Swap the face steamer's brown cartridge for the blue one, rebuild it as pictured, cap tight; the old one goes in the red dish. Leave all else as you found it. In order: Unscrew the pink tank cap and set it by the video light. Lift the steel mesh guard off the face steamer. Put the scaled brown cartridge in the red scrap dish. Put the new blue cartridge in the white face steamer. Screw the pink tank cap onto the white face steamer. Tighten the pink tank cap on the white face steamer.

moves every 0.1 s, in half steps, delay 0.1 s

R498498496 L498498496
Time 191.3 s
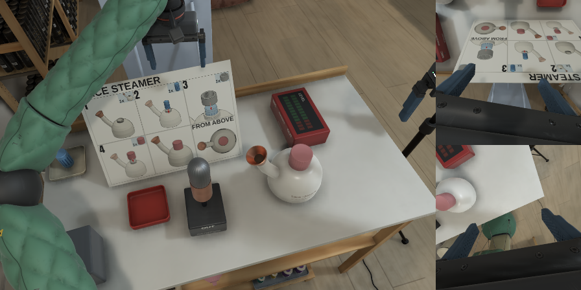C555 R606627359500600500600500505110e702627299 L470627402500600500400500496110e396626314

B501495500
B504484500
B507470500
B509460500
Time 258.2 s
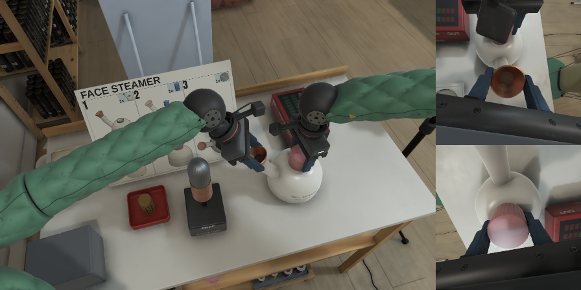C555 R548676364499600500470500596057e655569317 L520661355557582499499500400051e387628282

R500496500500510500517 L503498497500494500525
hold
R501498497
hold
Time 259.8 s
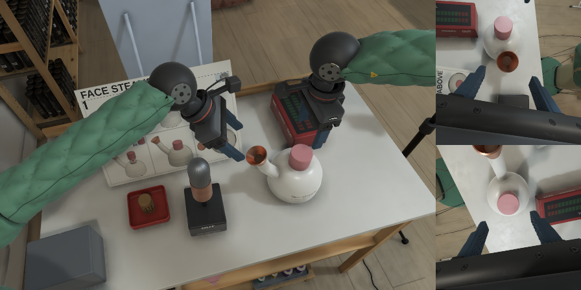C555 R548646364500600500476500597073e658561307 L507643355558582501502500400076e384626274

hold
hold
hold
L500496496
R501498497
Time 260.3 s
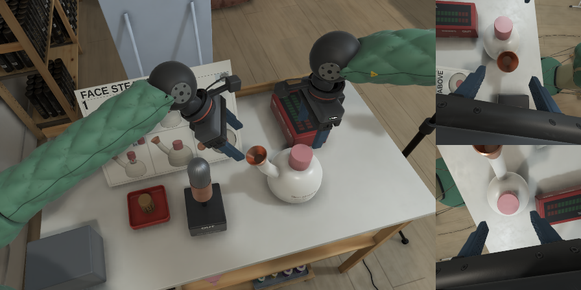C555 R548646364500600500476500597073e658561307 L507643355558582501502500400076e384626274

hold
hold
hold
hold
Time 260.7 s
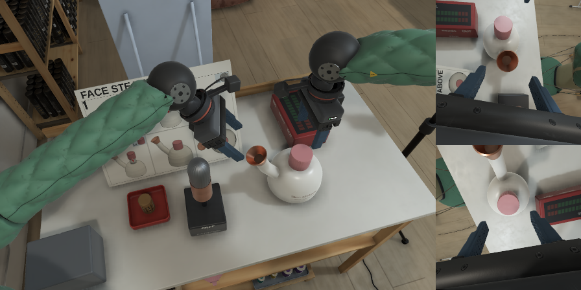C555 R548646364500600500476500597073e658561307 L507643355558582501502500400076e383626274

hold
hold
hold
hold
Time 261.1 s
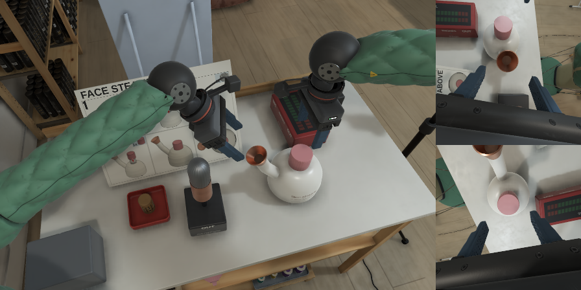C555 R548646364500600500476500597073e658561307 L507643355558582501502500400076e384626274

hold
hold
hold
hold
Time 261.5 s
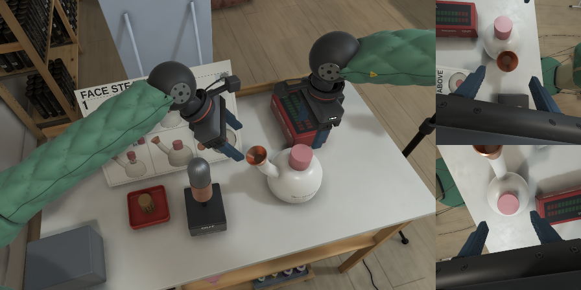C555 R548646364500600500476500597073e658561307 L507643355558582501502500400076e384626274

done
